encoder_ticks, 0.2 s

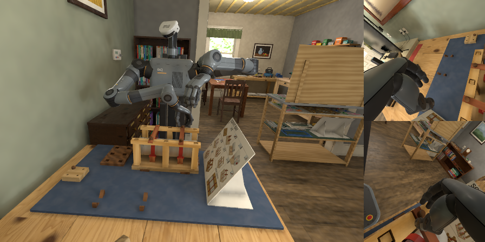R joints 47 31 -63 125 77 -71 -31, 309 109 929, 0 3 -100, -53 85 3, 32, tips 16 23 124, 26 71 125, 6 71 124, -15 71 121. L joints 67 86 -54 128 86 -58 27, 540 159 1124, 1 0 -100, -81 59 -1, 36, tips 17 -21 124, 26 -73 125, 6 -73 125, -15 -73 121. Torso joints 681. Base. Camera 1332 159 1322, -94 -5 -34, -7 100 5
2583,2400,1332,3470,2928,1236,1691,32,16,23,124,26,71,125,6,71,124,-15,71,121,2812,3030,1436,3509,3022,1391,2356,36,17,-21,124,26,-73,125,6,-73,125,-15,-73,121,681,0,0,2048

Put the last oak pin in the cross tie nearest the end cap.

2608,2402,1366,3493,2961,1210,1719,33,16,23,124,26,71,125,6,71,124,-15,71,121,2812,3030,1436,3510,3022,1391,2356,36,17,-20,124,25,-73,125,6,-73,125,-15,-73,121,681,0,0,2048
